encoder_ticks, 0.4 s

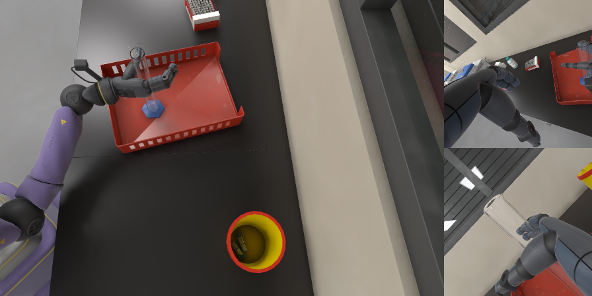R joints 35 0 -20 81 -69 -51 156, 691 -218 177, 99 14 2, 14 -99 6, 83, tips 17 -12 104, 26 86 107, 7 86 107. L joints 112 8 -75 80 67 -98 68, 548 -4 363, 0 0 -100, -100 0 0, 83, tips 17 11 104, 26 -92 107, 7 -92 107. Torso joints 346. Camera 429 -587 779, 31 17 -93, 65 -76 8
2448,2044,1820,2968,1268,1465,3826,83,17,-12,104,26,86,107,7,86,107,3317,2137,1195,2963,2811,936,2826,83,17,11,104,26,-92,107,7,-92,107,346

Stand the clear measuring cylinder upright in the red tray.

2394,2052,1824,3065,1290,1450,3774,83,17,-12,104,26,92,107,7,91,106,3318,2137,1195,2964,2811,936,2826,83,17,11,104,26,-92,107,7,-92,107,346
